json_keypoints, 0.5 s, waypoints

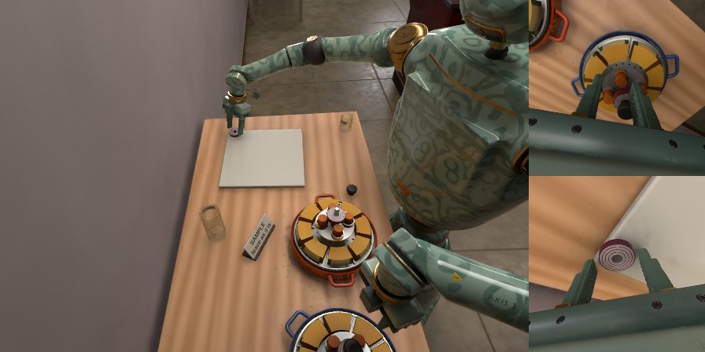R 519 -555 39, 22 11 -97, -46 89 0, 55. L 421 301 227, 0 0 -100, -3 100 0, 36. Base. Camera 648 454 867, -15 -65 -75, -95 30 -7
{"right": {"points": [492.5, -568.7, 155.3, 536.3, -588.5, 39.0, 501.2, -521.7, 39.0]}, "left": {"points": [420.7, 301.3, 346.5, 419.8, 328.6, 226.4, 421.4, 273.1, 226.7]}, "base": [0.0, 0.0, 0.000]}

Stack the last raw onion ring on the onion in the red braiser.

{"right": {"points": [492.7, -568.8, 148.7, 534.6, -585.1, 32.4, 503.1, -525.0, 32.4]}, "left": {"points": [420.7, 301.8, 346.5, 419.8, 329.1, 226.3, 421.4, 273.5, 226.6]}, "base": [0.1, -0.1, 0.000]}
